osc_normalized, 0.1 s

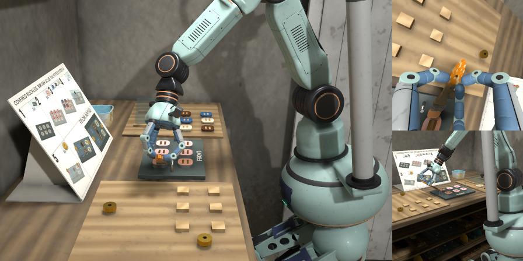R 436 220 93, 15 54 -83, 99 -13 9, 18, tips 0 -24 132, 14 8 129, -7 8 129. Base. Camera 361 1170 539, -3 -93 -36, -100 2 3

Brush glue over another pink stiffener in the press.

[0.066, 0.001, 0.009, 0.000, 0.000, 0.000, 0.97, 0.000, 0.000, 0.000, 0.000, 0.000, 0.000, 0.000, 0.000, 0.000, 0.000, 0.000, 0.000]
